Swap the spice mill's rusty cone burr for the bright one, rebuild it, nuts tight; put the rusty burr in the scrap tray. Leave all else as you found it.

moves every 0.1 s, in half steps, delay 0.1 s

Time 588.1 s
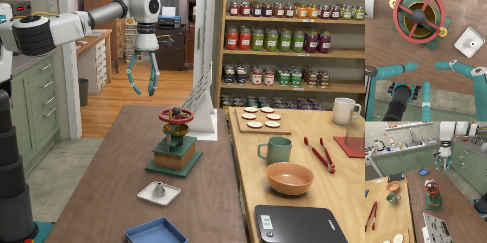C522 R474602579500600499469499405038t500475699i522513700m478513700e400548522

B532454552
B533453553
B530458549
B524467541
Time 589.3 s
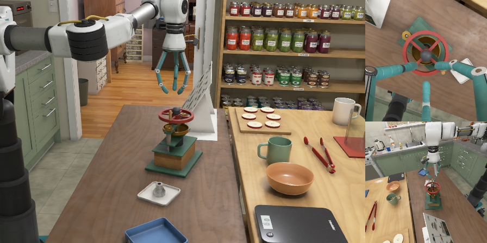C522 R492603584500600499487499401038t500475699i522513700m478513700e433548516

hold
hold
hold
hold
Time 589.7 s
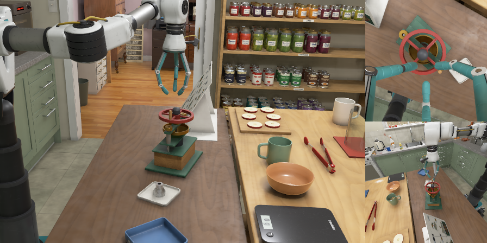C522 R492603583500600500487500401038t500475699i522513700m478513700e432548515

hold
hold
R499508504500492500500
R502520508500484500500
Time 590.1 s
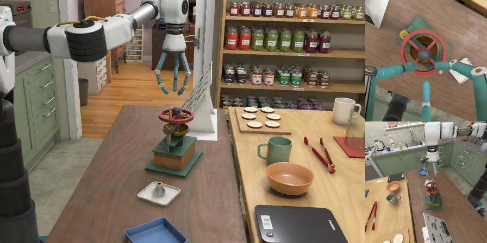C522 R492603583500600500488500401038t500475699i522513700m478513700e433548516

R506534511500468500500
R509544514500456500500
R509548514500448500500
R507550515500446500500
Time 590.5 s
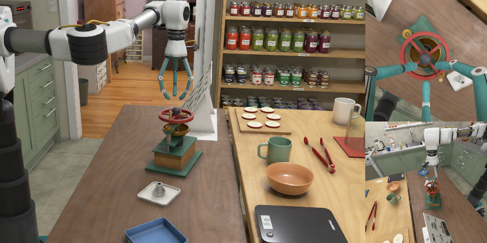C522 R494611585500600500514500401038t500475699i522513700m478513700e433552518

R505552511500452500500
R502552510500462500500t500502500i498498500m502498500
R501546506500476498500t500505500i496497500m504497500
R498536502i496497500m504497500
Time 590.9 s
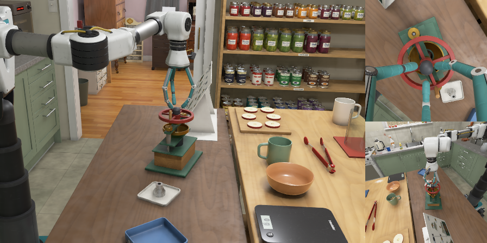C522 R495619587500600499534500406033t500477699i520511700m480511700e433556519

R498520502t500505500i495498500m505498500
Rt500501499i498499499m502499499
Rt500506498i491495497m509495497
Rt500512496i484491494m516491494
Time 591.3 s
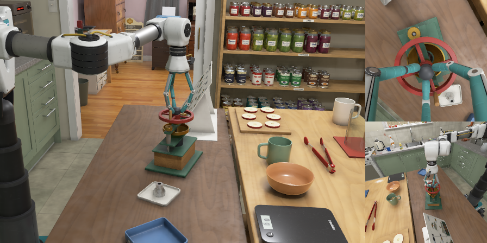C522 R495622587500600499535499406024t500482698i516509699m484509699e433558519

Rt500516495i480489492m521488492
R496498501
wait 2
R497498497t500518494i476487490m525486489
R499498494500496500500t500516495i478489491m523487491
R501498494500484500500t500514496i481490493m520489492e499496496
R501498494500470500500t500516495i478489492m523488491
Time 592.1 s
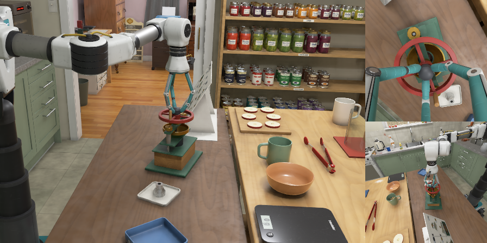C522 R495622586500600500538500407022t500482698i514508698m484508699e433558519

R499498496500458500500t500519493i476488490m526487489
R499498496500454500500t500521492i476487489m528488488
R499498496500452500500t500521493i478486490m529490489
R499498496500452500500t500521493i479484490m530491489
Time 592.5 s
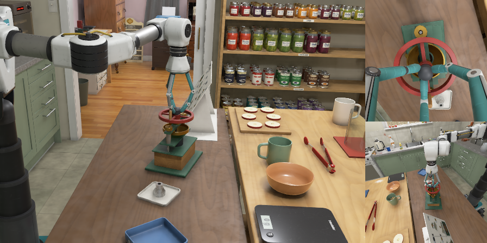C522 R495622586500600500559500420021t500482698i512510698m483504698e433558518

R502496498498452500500i479482489m530493489
R502496500498452500500m530496489e502492508
R502496500500452498500i480480490m530498490
R500496500500446498500i482478490m531500490
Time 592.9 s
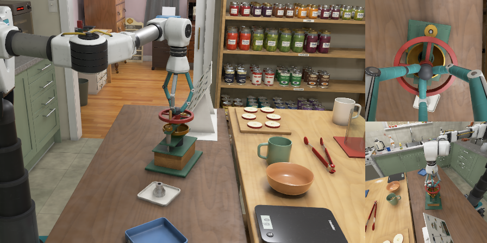C522 R495622586500600500579500439021t500482698i510512698m483501698e433557519

R498496502500420500500i483475490m532502490
R497496503500396500500i484473489m532504489e500494502
R497496505500414500500i485471489m532506490
R497496505500448498500i485469489m533507490
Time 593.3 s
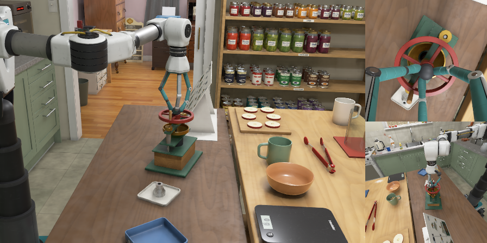C522 R495622586500600500598500482020t500483698i514511699m485503698e433556518

hold
Ri474479488m524497491
Rt500518494i467487488m515490493
Rt500517494i464492487m510487494
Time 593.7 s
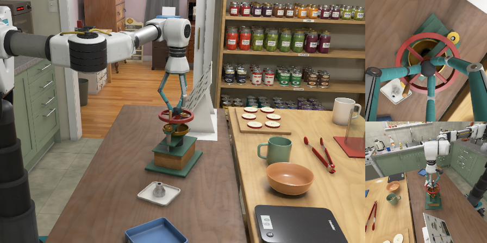C522 R495622584500600500600500491023t500485698i525501699m497513697e433556518

R498496517500476500500t500515495i465494489m509487495
R497496515500432500500t500515495i468493489m511489495
R499496513500394500500t500514495i472489489
R498498511500372500500t500513496i476486490m519493493e500492498
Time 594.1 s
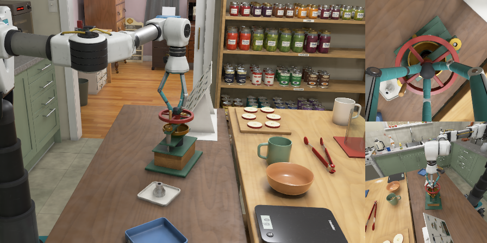C522 R495622586500600499598500521021t500484698i516510699m486508699e433556519

R498498509500364502500i479483491m522495493
R497496507500362502500m522497493
R495496507500360502500
R493496508500360500500t501513496i478486491m520496493e499496496
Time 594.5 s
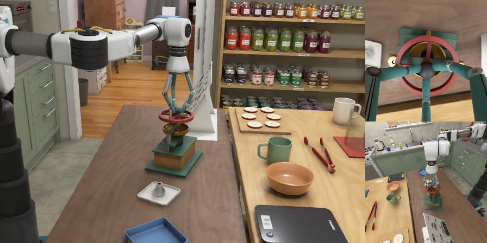C522 R495622586500600499554500584022t500484698i518509699m487509699e433555519

R493498508500360500500e500496498
R493498506500360500500t501512496m519495494e502494502
R493498506500360502500t501512496m519496494e500498502
R493498504500360502500t501512496e500498500
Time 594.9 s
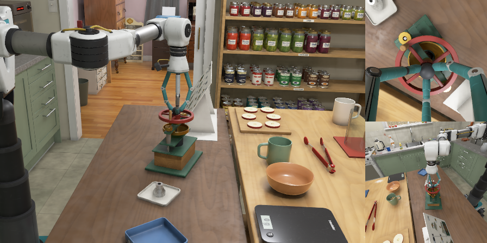C522 R496622586501600500476500597022t500484698i517509699m487509699e433554518

R493498504500362500500t501512496e500498498
R492498502498362500500e500498502
R492498502498362500500e500496502
R494498501498360500500t501512496i477486490m518496494
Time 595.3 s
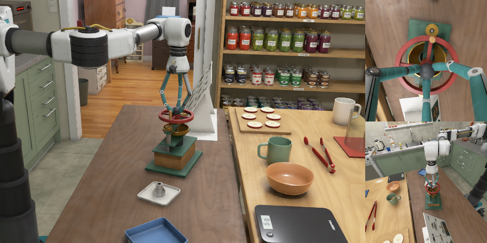C522 R495622587500600500409500542022t500484698i517509699m487509698e433553518

R494498499500360500500
R494498499500360500500
R496498499500362500500e500496500
R496498499498362500500t501511496i477487490
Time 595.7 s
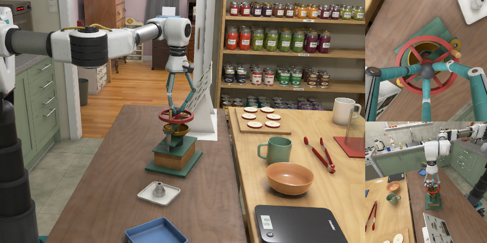C522 R495622587500600500404500473022t500484698i517509699m487508698e433553518

R498498498498384500500t500506499i488493496m509498498
R498498498500424498500t500499500i500499500m501500500
Ri501500500m499501500
R500498498500486500500t500499500i502500500
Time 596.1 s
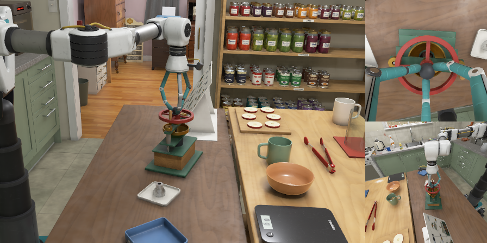C522 R495622587500600500430500429025t500482698i518510700m484508699e433553518

Rt500499500i502500500m500502500
Rt500498500i503501500m499501500
Rt500497500m499501500
Ri501501500m499501499
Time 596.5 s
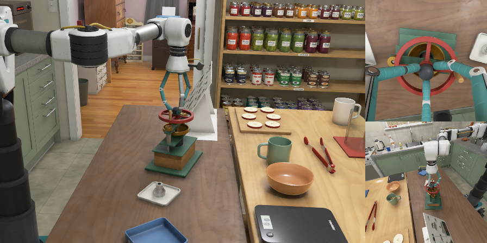C522 R495622586500600500432500427031t500479699i521511700m482511699e433553518

Rt500500499
Rt500499500m498501500
R495496505i500501500
R493496506t500498501m498501501
Rt500498501m498500501
hold
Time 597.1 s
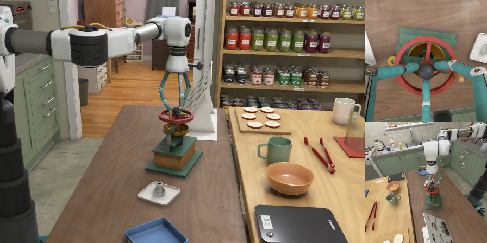C522 R495622587500600500432500427034t500477699i521512700m480512699e433552518

Rm499500500
hold
hold
R498496502500548498500
R498496502500598498500e500502500
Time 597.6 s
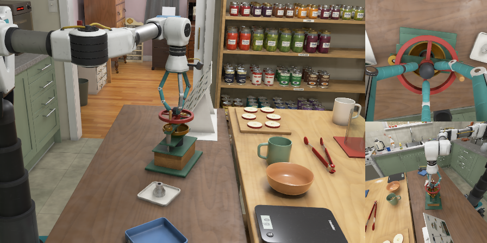C522 R495621587500600500428500431036t500476699i521512700m479512699e433553518

R496498501500634500500
R496498501500644500500e500500500
R498498500500646500500
R498496502500648500500
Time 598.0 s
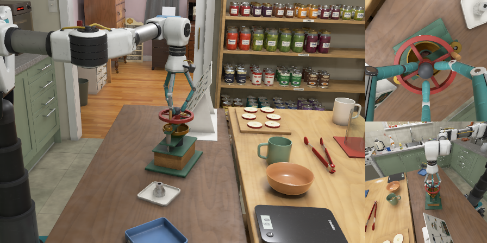C522 R495621587500600500400500504036t500476699i521512700m479512699e433553518

R498498502500648500500e500504502
R498498502500650500500
R498498502500648500500
R497496503500648500500e500500500
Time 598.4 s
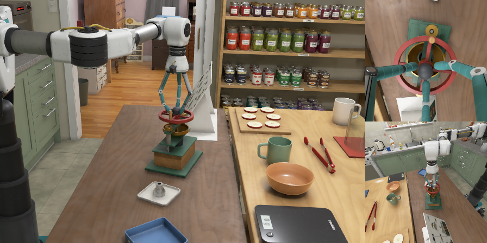C522 R495621587500600500439500579036t500476699i521512700m479512699e433554518

R496498501500648500500
R496496501498650500500
R498496500500650500500
R498498502500648500500
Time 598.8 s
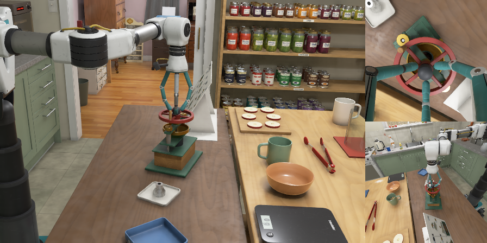C522 R495621587500600500521500598036t500476699i521512700m479512699e433554518

R498498502500648500500e501504504
R497498503500648500500
R497496503500648500500
R496498501500648500500e500504500
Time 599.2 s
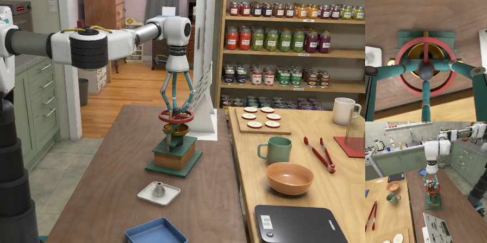C522 R495621587500600500588500548036t500476699i521512700m479512699e433555518

R498498500500648500500
R498498500500650500500
R497498503500650500500
R497498503500648500500t500502500i497499500m502499500e500506502
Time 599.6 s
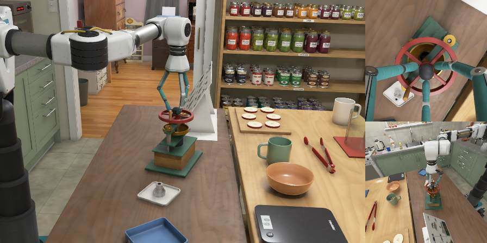C522 R495621587500600500593500463036t500476699i521512700m479512699e433556519

R498498502500648498500t500505500i495497500m504498500
R498496500500648498500i495497500m504498500
R496498501500648500500t500505500i496498500m504498500e500506500
R496498501500640500500t500503499i495498498m504498499
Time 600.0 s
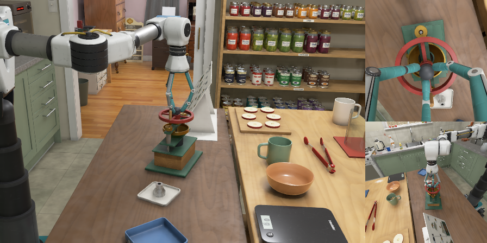C522 R495621587500600500533500405026t500481699i518509700m483510699e433557518

R496498501500598500500t500508497i487493495m511494496
R496498501500542500500t500512495i480491492m517489493
R496496501500468500500t500510497i482493494m513491495
R497496503500410500500t500511496i480493493m515490494
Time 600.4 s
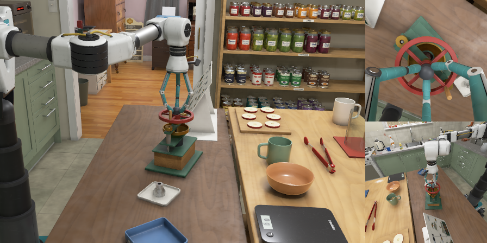C522 R495622586500600500498500400022t500483698i517508699m485509699e433558518

R497496503500372500500t500513496i479491492m517490493e500492502
R494496501500356500500t500514496i479489492m519490493
R494496501500350498500t500513496i480489492m520490492
R496496501500350500500e500492500
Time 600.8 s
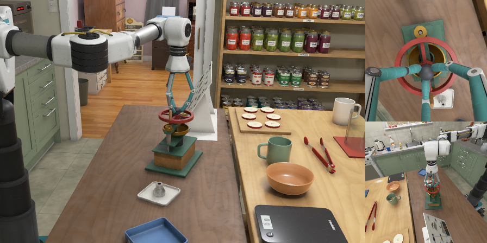C522 R495622587500600500568500427022t500484698i516508699m484509699e433557518

R496496501500352500500
R496496501500352500500
R496496501500352500500e503492503
R498496500500352500500
